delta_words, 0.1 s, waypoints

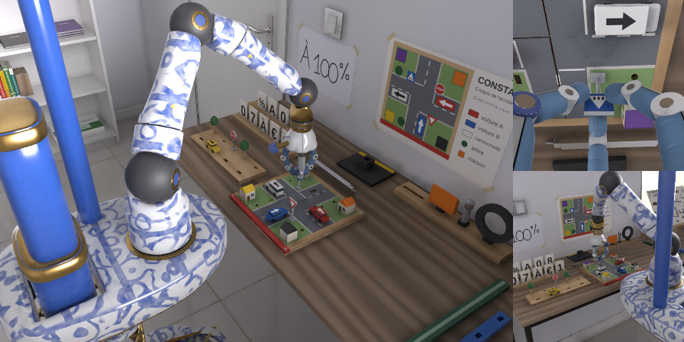R 124 751 1071, 2 100 3, -3 -3 100, 19, tips 0 -18 146, 14 7 145, -17 9 146. Base. Camera 827, 0 57 82, 100 0 0

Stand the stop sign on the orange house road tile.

R up 1 tipaway 0 open 5t500499501i503502500m500500500 B501500500
